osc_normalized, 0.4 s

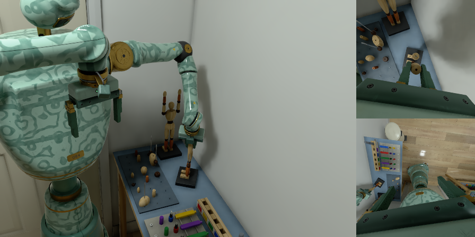R 348 -18 645, 0 1 -100, 0 -100 -1, 110. L 164 551 226, -23 30 -92, 79 61 0, 24. Base. Camera 965 -336 1080, -61 60 -51, 67 74 7

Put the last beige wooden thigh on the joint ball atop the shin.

[0.000, 0.000, 0.000, 0.000, 0.000, 0.000, -1.00, 0.001, -0.001, -0.293, 0.000, 0.000, 0.000, 0.99, 0.000, 0.000, 0.000]
